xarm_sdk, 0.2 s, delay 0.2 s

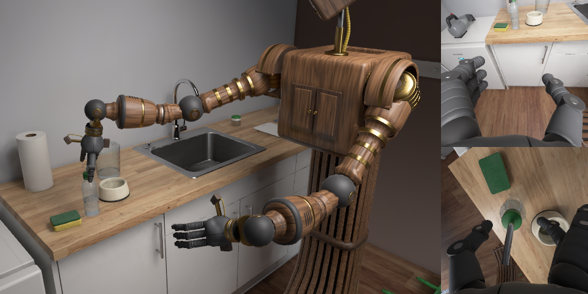R 719 -553 1081, 17 -8 -98, -41 -91 0, 75, tips 0 -47 145, 23 99 132, 0 46 147, -23 102 129. L 685 -19 1078, 10 -91 -39, -99 -3 -17, 94, tips 0 57 145, 23 -55 147, 0 -55 147, -23 -55 147. Camera 1288 690 1697, -66 -66 -37, -71 70 2
right.set_servo_cartesian([718.7, -553.4, 1080.7, 180.0, -11.0, -24.1])
right.set_gripper_position(504)
right.move_thumb(0.0, -47.0, 145.0)
right.move_index(23.0, 99.3, 132.1)
right.move_middle(0.0, 45.5, 146.9)
right.move_ring(-23.0, 102.4, 129.4)
left.set_servo_cartesian([684.8, -18.9, 1078.2, -157.2, -64.8, -108.9])
left.set_gripper_position(636)
left.move_thumb(0.0, 57.1, 144.7)
left.move_index(23.0, -55.4, 146.9)
left.move_middle(0.0, -55.0, 146.7)
left.move_ring(-23.0, -55.1, 146.7)

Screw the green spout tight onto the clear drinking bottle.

right.set_servo_cartesian([715.1, -551.9, 1096.3, 180.0, -11.1, -24.1])
right.set_gripper_position(509)
right.move_thumb(0.0, -47.7, 144.9)
right.move_index(23.0, 102.8, 128.7)
right.move_middle(0.0, 45.9, 146.9)
right.move_ring(-23.0, 101.8, 130.1)
left.set_servo_cartesian([683.2, -19.0, 1078.5, -157.1, -64.8, -109.0])
left.set_gripper_position(640)
left.move_thumb(0.0, 57.8, 144.5)
left.move_index(23.0, -55.7, 146.8)
left.move_middle(0.0, -55.4, 146.7)
left.move_ring(-23.0, -55.4, 146.6)
